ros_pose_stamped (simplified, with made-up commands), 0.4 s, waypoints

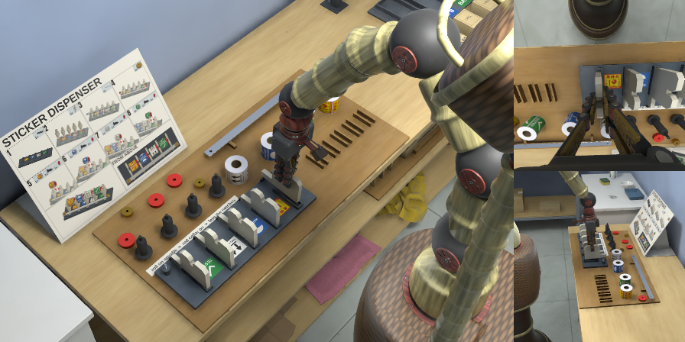R 491 -68 112, 7 0 -100, 10 100 1, 11. Base. Camera -102 821 1492, 38 -49 -79, -80 -60 -1
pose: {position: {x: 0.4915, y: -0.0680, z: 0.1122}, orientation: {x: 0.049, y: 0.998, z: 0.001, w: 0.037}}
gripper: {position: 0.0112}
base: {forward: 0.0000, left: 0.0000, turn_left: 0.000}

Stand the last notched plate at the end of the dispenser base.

pose: {position: {x: 0.4900, y: -0.0678, z: 0.1056}, orientation: {x: 0.049, y: 0.998, z: 0.006, w: 0.035}}
gripper: {position: 0.0003}
